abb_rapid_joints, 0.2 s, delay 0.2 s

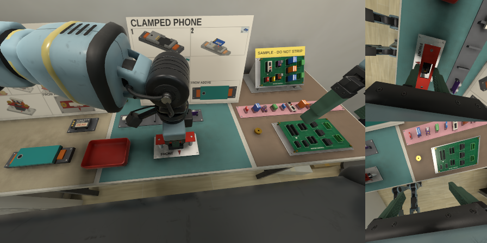R joints 156 76 -90 133 119 -107 62, 329 -327 217, 0 0 -100, 0 -100 0, 110. L joints 135 14 -99 113 -81 80 8, 386 -3 68, -1 0 -100, 100 0 -1, 33. Torso joints 329. Base. Camera 210 -7 415, 56 -6 -83, -10 -99 0
T_ROB_R: MoveAbsJ [155.7,76.1,-89.9,133.1,118.8,-107.4,61.5], vmax, fine, tool0;
T_ROB_R: g_MoveTo 110.0;
T_ROB_L: MoveAbsJ [134.7,13.6,-98.9,113.4,-80.8,79.8,7.9], vmax, fine, tool0;
T_ROB_L: g_MoveTo 32.9;
Set_torso [329.0];
Set_base [0.0,0.0,0.0];

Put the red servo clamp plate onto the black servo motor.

T_ROB_L: MoveAbsJ [133.7,13.7,-100.0,113.9,-82.6,78.9,8.2], vmax, fine, tool0;
T_ROB_L: g_MoveTo 0.4;
Set_base [0.2,-0.1,0.0];
